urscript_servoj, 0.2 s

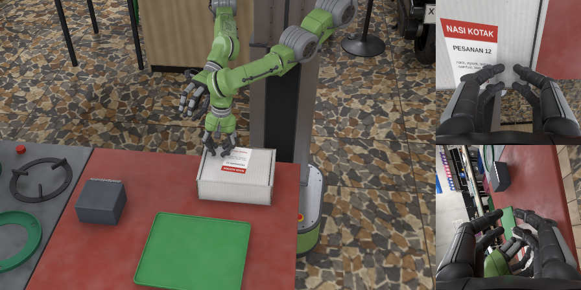R joints -14 -56 40 113 -26 -58 -116, 432 -243 183, 80 -32 -50, -47 19 -86, 16, tips 18 -16 146, 18 16 147, -18 16 146, -18 -16 147. L joints -38 13 43 40 145 113 -84, 489 -132 97, 4 -7 -100, 7 -99 7, 13, tips 18 15 147, 18 -14 146, -18 -14 146, -18 15 146. Torso joints 841. Base. Camera 1608 171 1179, -71 -20 -68, -23 97 -4
servoj([-0.2368, -0.9808, 0.6928, 1.9694, -0.4456, -1.0177, -2.0159]) # right
rq_move(223) # right
set_thumb([0.018, -0.016, 0.146]) # right
set_index([0.018, 0.016, 0.147]) # right
set_middle([-0.018, 0.016, 0.146]) # right
set_ring([-0.018, -0.016, 0.147]) # right
servoj([-0.6640, 0.2334, 0.7547, 0.6928, 2.5261, 1.9671, -1.4747]) # left
rq_move(228) # left
set_thumb([0.018, 0.015, 0.147]) # left
set_index([0.018, -0.014, 0.146]) # left
set_middle([-0.018, -0.014, 0.146]) # left
set_ring([-0.018, 0.015, 0.146]) # left
set_torso([0.841])
set_base([0.000, 0.000, 0.0000])

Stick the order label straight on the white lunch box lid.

servoj([-0.2372, -0.9802, 0.6935, 1.9689, -0.4448, -1.0191, -2.0161]) # right
set_middle([-0.018, 0.015, 0.147]) # right
servoj([-0.6492, 0.2287, 0.7564, 0.6930, 2.5296, 1.9675, -1.4900]) # left
rq_move(227) # left
set_thumb([0.019, 0.015, 0.146]) # left
set_index([0.018, -0.015, 0.147]) # left
set_middle([-0.018, -0.015, 0.147]) # left
set_ring([-0.018, 0.014, 0.146]) # left
set_base([0.000, 0.000, -0.0001])
